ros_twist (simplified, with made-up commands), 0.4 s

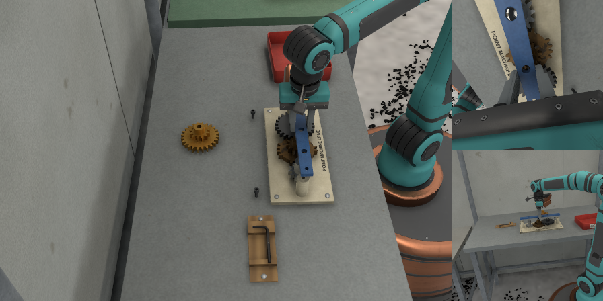R 434 301 103, 0 0 -100, 99 13 0, 28. Camera 469 1198 971, 11 -67 -73, -99 -13 -4

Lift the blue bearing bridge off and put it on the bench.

twist: {linear: {x: -0.196, y: -0.026, z: 0.001}, angular: {x: 0.00, y: 0.00, z: 0.00}}
gripper: {position: 0.000}
